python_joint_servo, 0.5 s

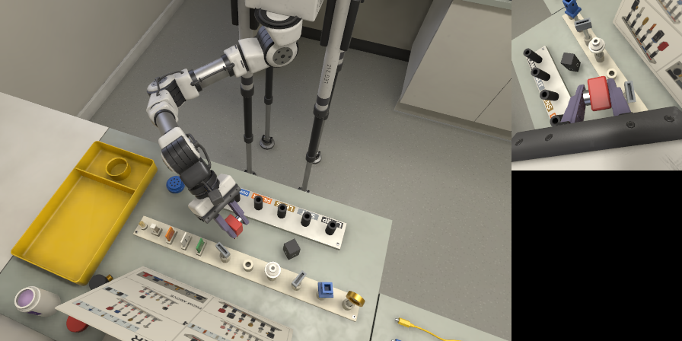R joints 53 76 -67 104 -83 76 -22, 781 89 138, 23 63 -74, 94 -34 0, 34. Torso joints 647. Base. Camera 1035 245 903, -47 -19 -86, -36 93 -1
arm.servo_j([0.929, 1.332, -1.171, 1.816, -1.440, 1.331, -0.384])
arm.gripper.move(0.034)
torso.move(0.647)
base.move(0.000, 0.000, 0.000)

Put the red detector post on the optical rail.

arm.servo_j([1.122, 1.353, -1.205, 2.104, -1.659, 1.265, 0.113])
arm.gripper.move(0.000)
